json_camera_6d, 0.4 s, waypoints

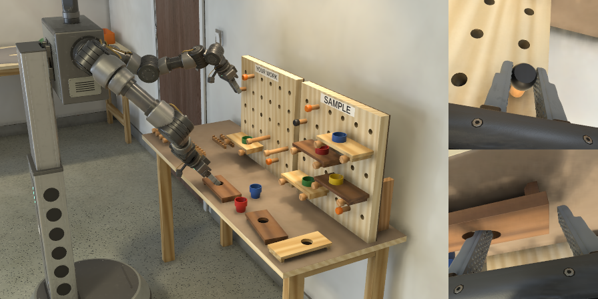R -47 127 2468, 59 61 53, -41 -34 84, 76. L 59 -274 2650, 49 69 53, -44 -34 83, 25. Base. Camera 1076, -1 -93 -38
{"right": {"position": [-0.047, 0.127, 2.468], "rotation": [-0.693, 0.719, -0.051, -0.414, -0.339, 0.845], "gripper": 0.076}, "left": {"position": [0.059, -0.274, 2.650], "rotation": [-0.756, 0.640, -0.139, -0.437, -0.335, 0.835], "gripper": 0.025}, "base": [0.000, 0.000, 0.000]}

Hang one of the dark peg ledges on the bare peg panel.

{"right": {"position": [-0.042, 0.131, 2.473], "rotation": [-0.691, 0.720, -0.055, -0.420, -0.339, 0.842], "gripper": 0.024}, "left": {"position": [0.059, -0.274, 2.650], "rotation": [-0.755, 0.641, -0.138, -0.437, -0.335, 0.835], "gripper": 0.041}, "base": [0.000, 0.000, 0.000]}
